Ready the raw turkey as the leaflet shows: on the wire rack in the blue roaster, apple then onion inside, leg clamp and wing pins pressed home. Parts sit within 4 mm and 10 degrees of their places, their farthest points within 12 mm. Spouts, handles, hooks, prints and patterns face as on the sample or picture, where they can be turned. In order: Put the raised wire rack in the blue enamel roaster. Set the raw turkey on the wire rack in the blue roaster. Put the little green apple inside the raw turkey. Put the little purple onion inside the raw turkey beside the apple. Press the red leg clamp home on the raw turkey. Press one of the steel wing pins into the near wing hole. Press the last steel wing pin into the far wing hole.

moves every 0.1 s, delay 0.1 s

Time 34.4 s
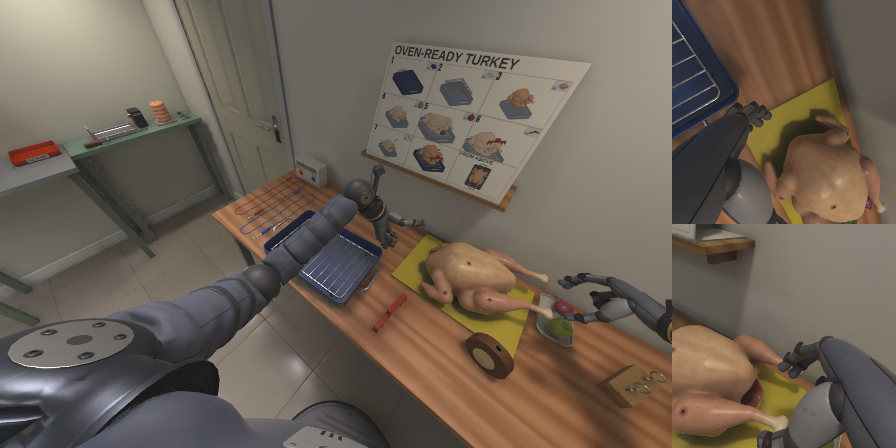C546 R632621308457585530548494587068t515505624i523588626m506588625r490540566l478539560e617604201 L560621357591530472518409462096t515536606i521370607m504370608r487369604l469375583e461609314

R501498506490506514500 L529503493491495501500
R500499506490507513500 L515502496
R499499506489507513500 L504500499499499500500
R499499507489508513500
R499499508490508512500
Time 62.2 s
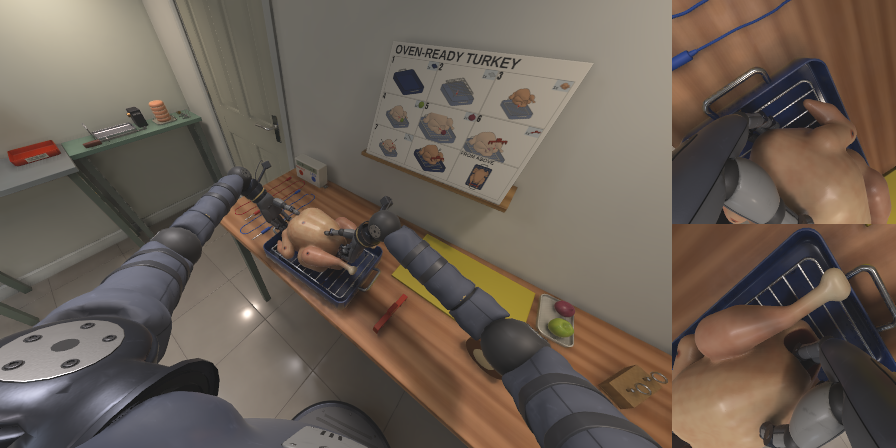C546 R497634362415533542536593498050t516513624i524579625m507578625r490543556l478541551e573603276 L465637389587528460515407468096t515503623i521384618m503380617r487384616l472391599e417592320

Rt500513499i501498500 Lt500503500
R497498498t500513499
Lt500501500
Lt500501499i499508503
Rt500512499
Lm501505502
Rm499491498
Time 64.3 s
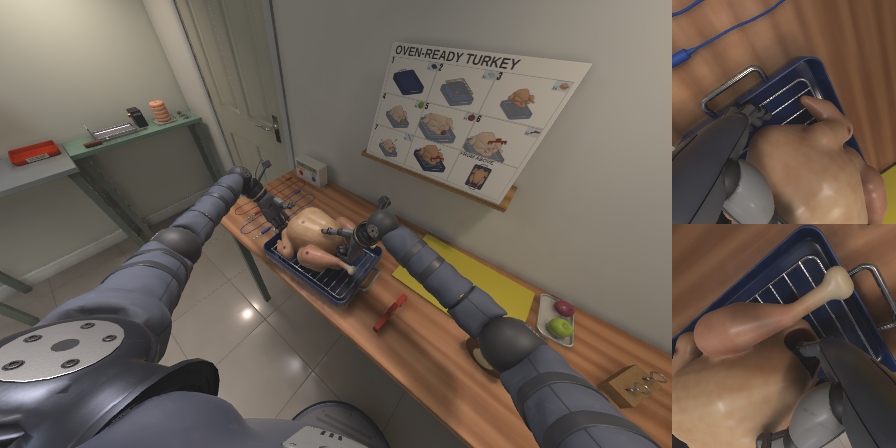C546 R496634362415534541536593498072t515503624i523590625m506591625r490541561l478539555e572602278 L465636390588527460514407467096t516537607i521370606m504369608r487369604l470377586e417592320

hold
R500499499r500500502l500500506
hold
hold
hold
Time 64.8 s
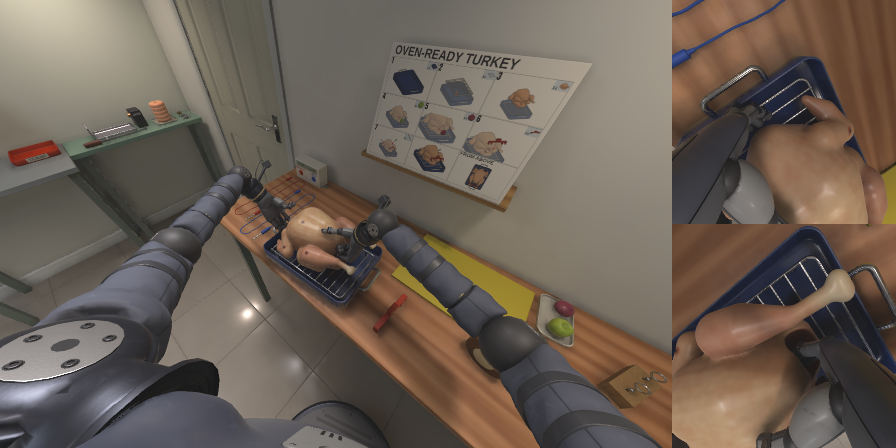C546 R496633362415534540536593498072t515503624i523590625m506590625r490540566l479539561e572602278 L465636390588527460514407467096t516537606i521370607m504369608r487369604l470377586e417592320

Ri501500500
hold
hold
Rl500500499 L501499499
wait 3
R510498494499501500500 L494494504
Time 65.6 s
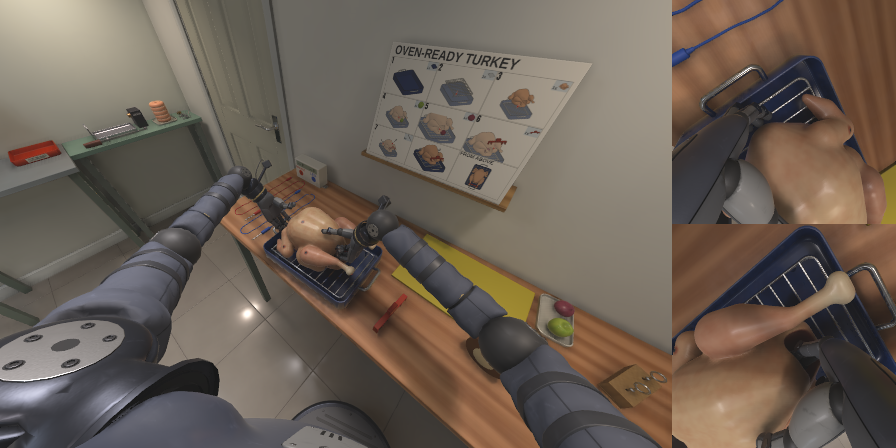C546 R496634362415534541536593498071t515503624i524590625m506590625r490540566l479539560e572602278 L465636389588527460514407467096t516537606i521370607m504369608r487369604l470377586e416592320

R520496489l500500499e521502491 L490488508
R524491487499501501500e525500491 L492483508
R522483488499501501500 L495483506
R515469490499501501500 L497489503
R509458492500499500500
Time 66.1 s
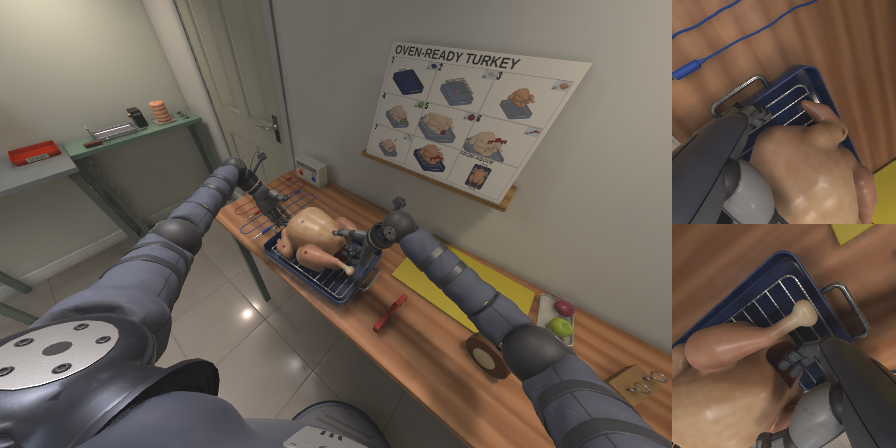C546 R506628356416534542536593495071t515503624i524590625m506590625r490540566l479539560e583602274 L461629393588527460514407467096t516537606i521370607m504369608r487369604l470377586e417587323

R507456493502494498500
R509460496504490496500
R511469500506487494500
R512479503508485494500
R514486507508485494500e509483505
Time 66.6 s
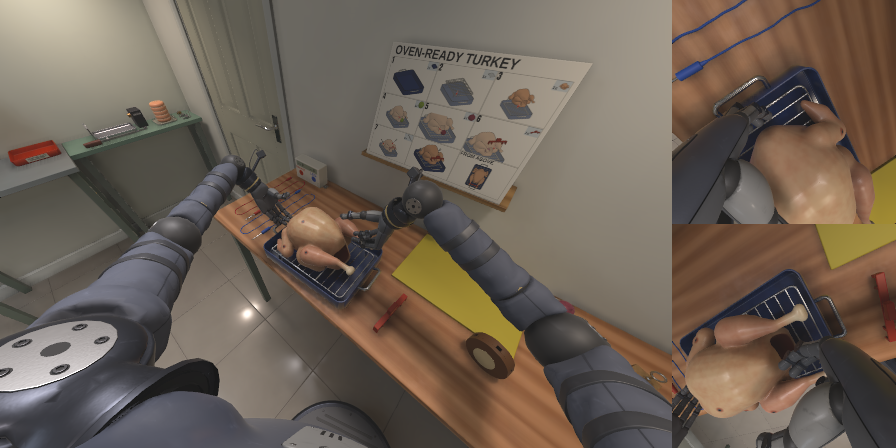C546 R511607354412538530542591508071t515503624i524590625m506590625r490540566l479539560e589592278 L462629393588527460514407467096t516537606i521370607m504369608r488369604l470377586e417587323

R515491510509485493500e509484504
R516495513510486493500
R518498516510486493500
R519501518510486493500
R518505518511487493500
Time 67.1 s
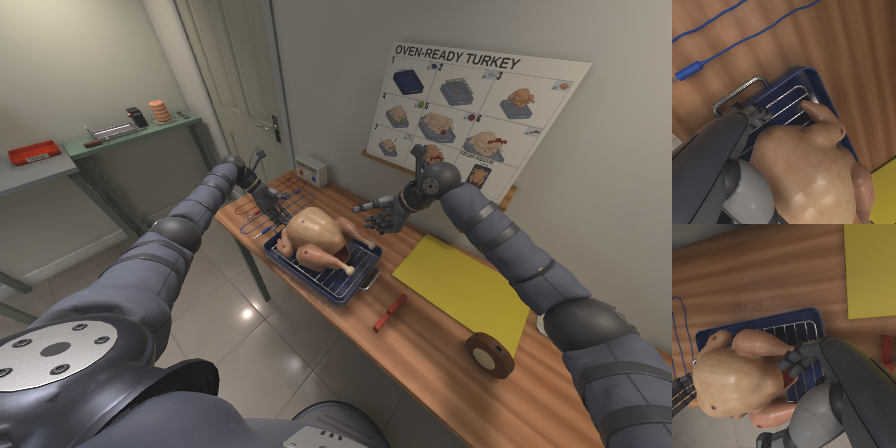C546 R520604360412545513547581536071t515503624i524590625m506590625r490540566l479539560e592585280 L462629393588527460514407467096t516537606i521370607m504369608r488369604l470377586e417587323

R518509519511488493500
R518511521511488492500
R517513522512488492500
R517516521512488492500
R516519520512489491500
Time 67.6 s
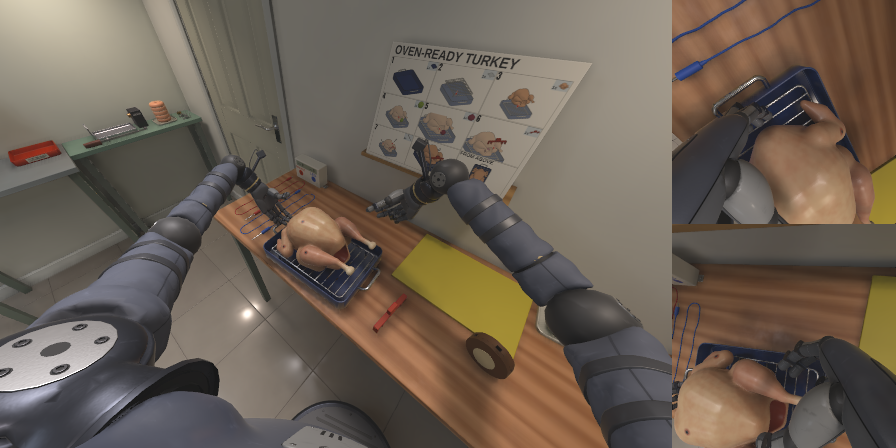C546 R530610371417556503545563563071t515503624i524590625m506590625r490540566l479539560e591584281 L462629393588527460514407467096t516537606i521370607m504369608r488369604l470377586e417587323

R514520520512489491500
R511522519512489491500
R509523517512490490500
R506525515512490490500
R503526513512490490500
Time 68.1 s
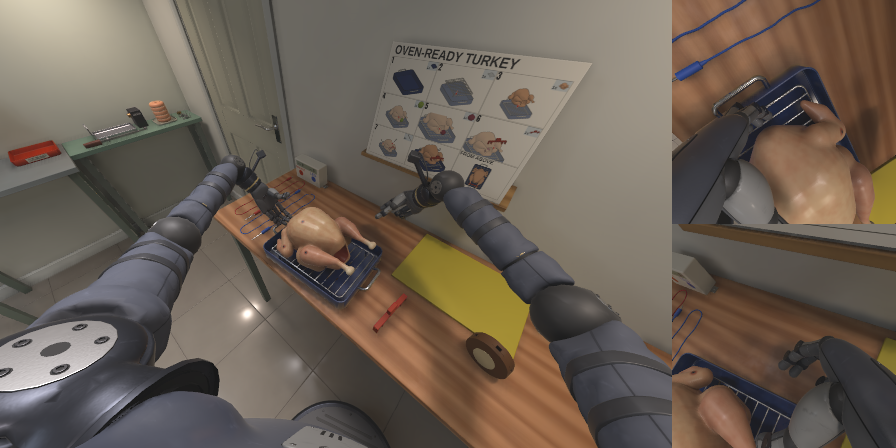C546 R537623382429570500538539584071t515503624i524590625m506590625r490540566l479539560e585585283 L462629393588527460514407467096t516537606i521370607m504369608r488369604l470377586e417587323

R498526509512491489500e492506501
R494527504511491488500e494507499
R488527499511491488500e494511497
R484527495510492489500
R483528492507495491500
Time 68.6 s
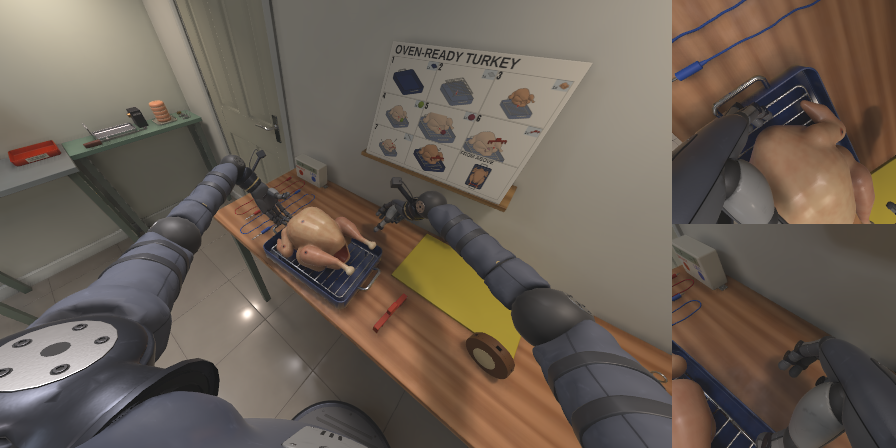C546 R534639385445583505527513595071t515503624i524590625m506590625r490540566l479539560e581590282 L461629393588527460514407467096t516537606i521370607m504369608r488369604l470377586e417587323

R485530492504497495500
R488529494
R492525496
R496515497500500499500
hold
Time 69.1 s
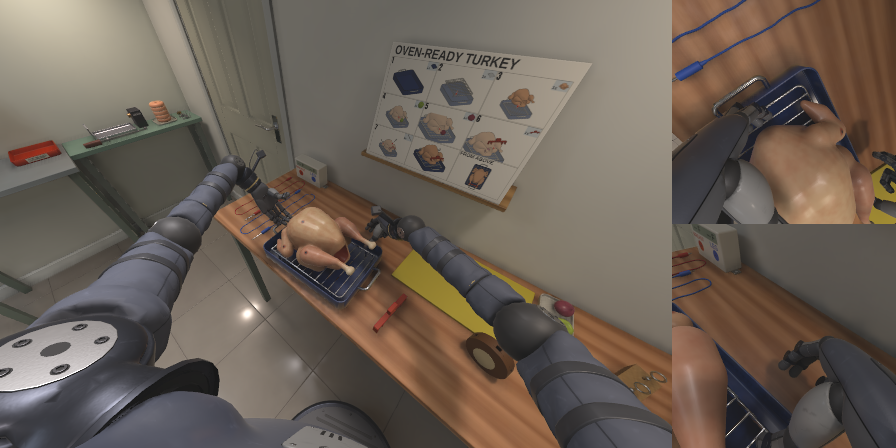C546 R528654381450587507524506597071t515503624i524590625m506590625r490540566l479539560e576597280 L462629393588527460514407467096t516537606i521370607m504369608r488369604l470377586e418587323

hold
hold
R501506500
R500514501
R500516500
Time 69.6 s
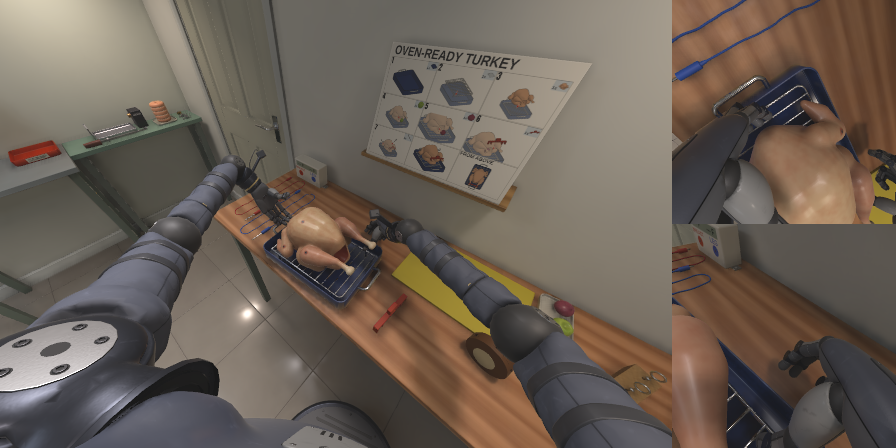C546 R528656381451587507524506597071t515503624i524590625m506590625r490540566l479539560e574597281 L462629393588527460514407467096t516537606i521370607m504369608r488369604l470377586e417587323

R500514500
R500510502e493498503
R499505504e494494505
R500501505e494494505
R499499505e493494505
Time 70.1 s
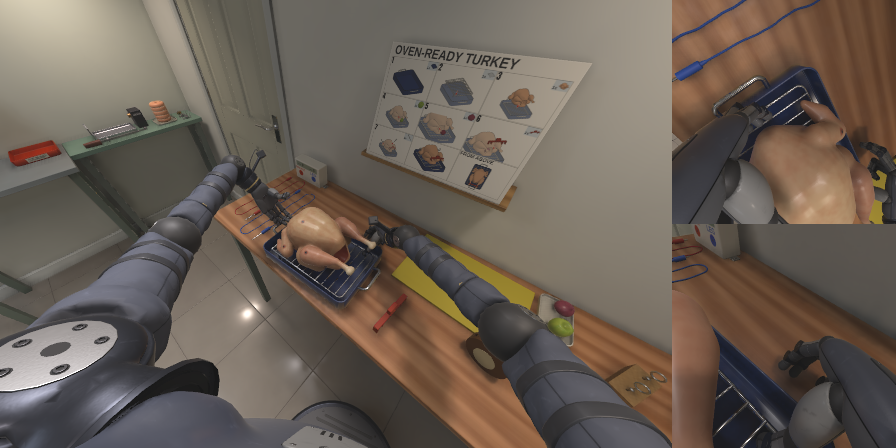C546 R528662383451587507524506597071t515503624i524590625m506590625r490540566l479539560e570596282 L462629393588527460514407467096t516537606i521370607m504369608r488369604l470377586e417587323

R499499505e493494505
R500500505e493494505
Rt501502500
R500499502t501503500
hold
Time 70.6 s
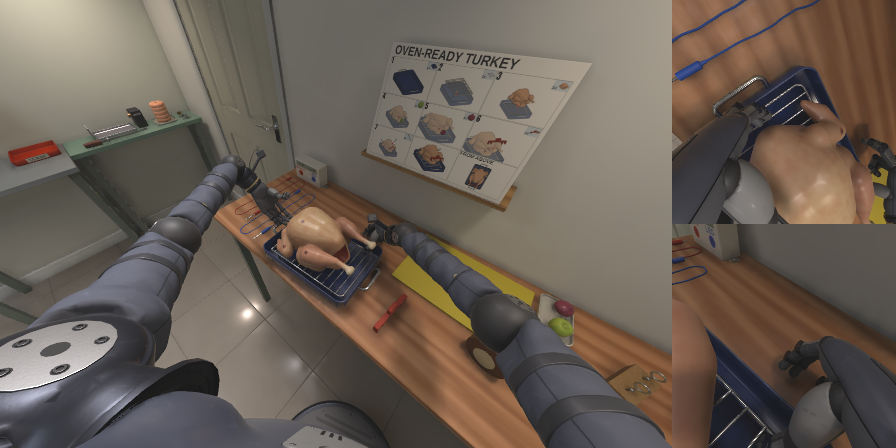C546 R528662385451587507523506597072t514502624i524590625m506590625r490540566l479539560e567594284 L462629393588527460514407467096t516537606i521370607m504369608r487369604l470377586e418587323

hold
Rt501502501
hold
R500498499
R501490498
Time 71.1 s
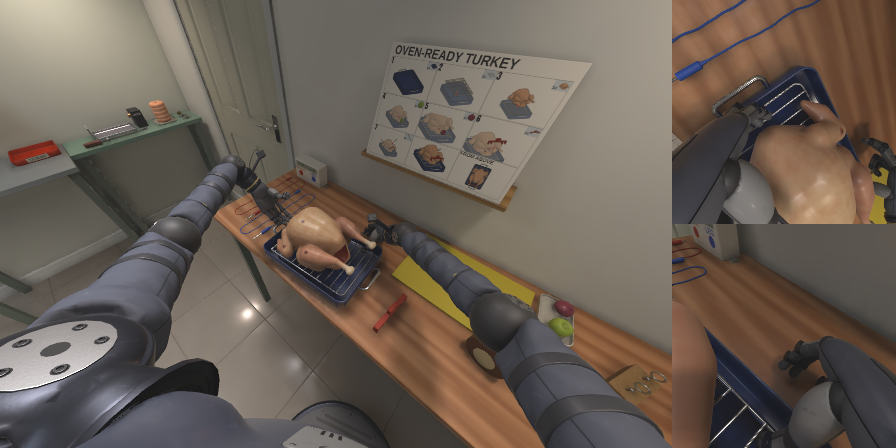C546 R527661385451587507523506597070t515505625i524590625m506590625r490540566l479539560e568594284 L462629393588527460514407467096t516537606i521370607m504369608r488369604l470377586e417587323

R503481496e522493499
R506471498t500500499e525487500
R508462501t500499499e523484501
R507456500500500501500e525479501
R505454497e526477501
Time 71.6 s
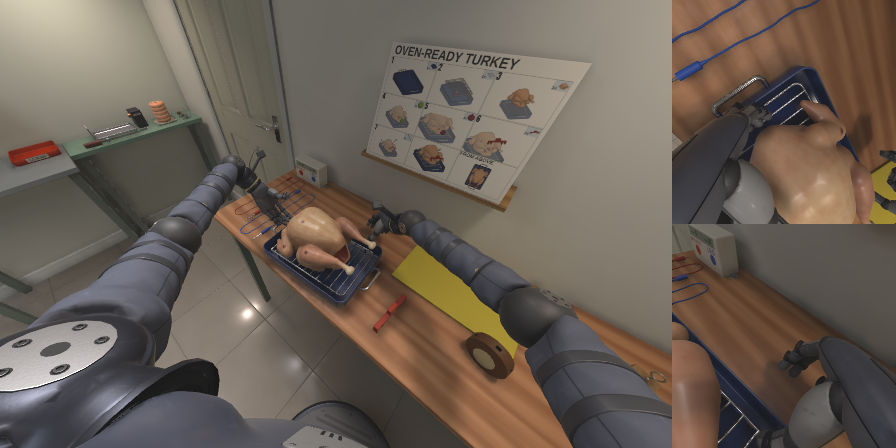C546 R530644384451587507524505597070t515505624i524590625m506590625r490540566l479539560e581587284 L462629393588527460514407467096t516537606i521370607m504369608r488369604l470377586e417587323

R500455491500501500500
R493459483
R485472475
R479487471
R481505475
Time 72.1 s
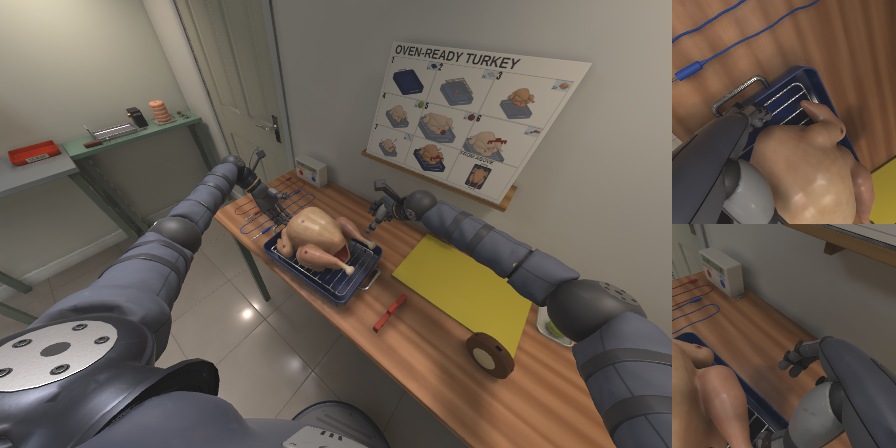C546 R525626374451587508525505597071t515504624i524590625m506590625r490540566l479539560e592581282 L462629393588527460514407467096t516537606i521370607m504369608r488369604l470377586e417587323

R488518484e501510495
R494523493e497510497 L501500500
R499523499e495510498 L502500499
R502514502500501500500e496507499 L503500498
R503504503e499501500 L503500497
